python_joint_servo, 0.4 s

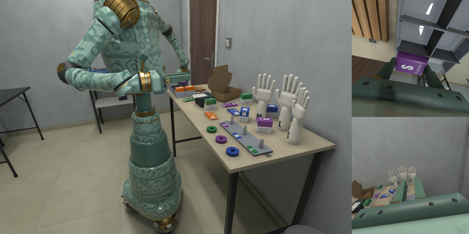R joints -46 18 44 123 142 -49 104, 286 -416 377, 94 33 1, 33 -94 1, 20. L joints 46 77 -109 69 87 -38 132, 195 667 77, -11 28 -95, -93 -36 0, 72. Torso joints 522. Base. Camera 325 -1050 525, -11 90 -43, 99 10 -5
right.servo_j([-0.796, 0.310, 0.761, 2.148, 2.483, -0.850, 1.820])
right.gripper.move(0.020)
left.servo_j([0.796, 1.339, -1.902, 1.210, 1.511, -0.669, 2.308])
left.gripper.move(0.072)
torso.move(0.522)
base.move(0.000, 0.000, 0.000)

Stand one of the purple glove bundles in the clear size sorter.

left.servo_j([0.794, 1.340, -1.899, 1.204, 1.519, -0.668, 2.297])
left.gripper.move(0.071)
